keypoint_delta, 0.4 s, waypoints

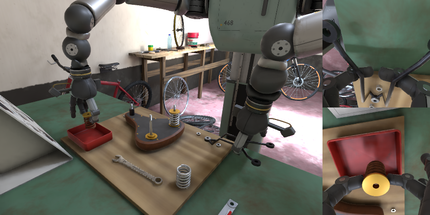R -248 291 569, 0 100 0, -70 0 71, 30, tips 0 -26 129, 23 77 145, 0 22 130, -23 78 145. L 240 336 462, -3 99 17, -71 10 -70, 6, tips 0 12 129, 23 -102 129, 0 -11 131, -23 -102 129. Base. Camera 368, 0 40 92, 100 0 0

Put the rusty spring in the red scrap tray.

R498531501489501510510501488t500505498i500500500m500491496r500501500 L500500500503499503497500496t500499500i500500500m500501499r500499500 B500500500
